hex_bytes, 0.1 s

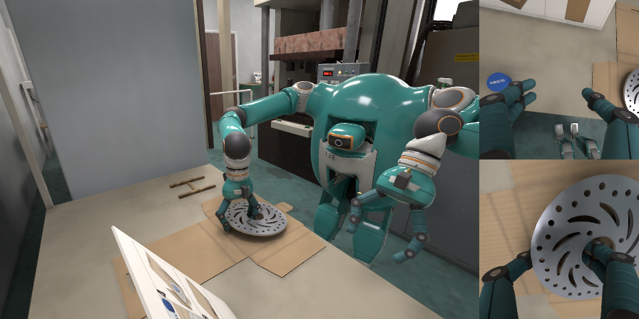R -17 424 574, -2 100 0, 86 2 51, 58, tips 0 -39 145, 12 37 147, -12 36 147. L 249 319 363, -46 85 -25, -63 -12 77, 71, tips 0 44 145, 12 -44 147, -12 -44 147. Base. Camera 447, -1 37 93, 100 3 0

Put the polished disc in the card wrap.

80A7F6801800800800A848008008008008008008008008008008008008008008006EE800800800800800800800800800800800800
